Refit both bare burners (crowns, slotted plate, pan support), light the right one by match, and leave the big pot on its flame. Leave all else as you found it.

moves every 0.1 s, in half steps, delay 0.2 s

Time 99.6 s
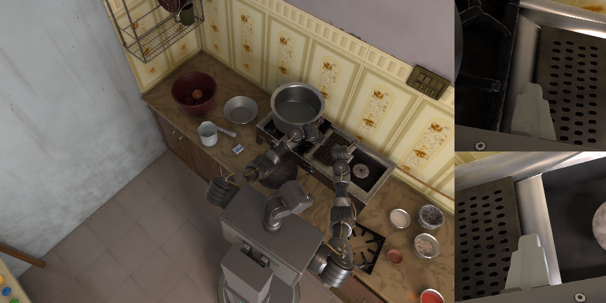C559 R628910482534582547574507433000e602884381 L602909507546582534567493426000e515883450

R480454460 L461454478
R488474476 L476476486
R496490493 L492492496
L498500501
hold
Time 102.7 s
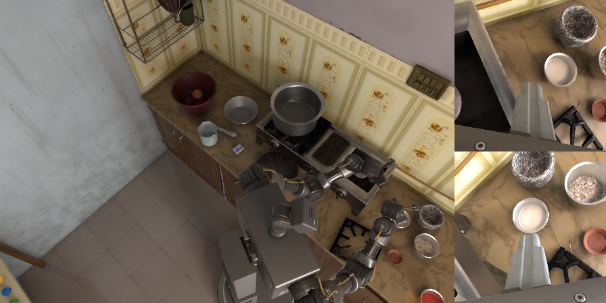C559 R679899382555582518522507403000e607888316 L672899423558582501511493401000e576887418

B500500460
R498500504 L498500504 B500500471
L497500505 B500500483
R498498507 L498500507
R499498506
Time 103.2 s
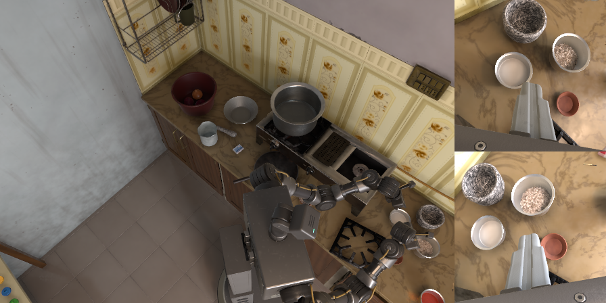C559 R683900359557582511508507401000e602888303 L681899400557582493498493400000e586887408

hold
hold
hold
R492508496500494500540 L489506493500494500540
R483518496498488501540 L473514489501488502540
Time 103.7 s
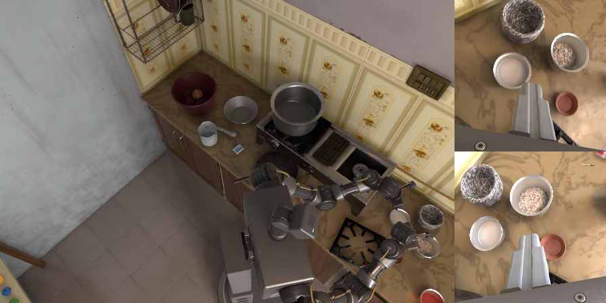C559 R683899359557582511508507401000e603888303 L681899401557582493498493400000e586887408

R472530492498480501540 L454526481500482503540
R464536491497474500540 L440534474500476503540
R460544489496472501540 L429542467500470503540
R461544488496472501537 L425544466503468503535
R463546489497472503500 L425548468501466504500
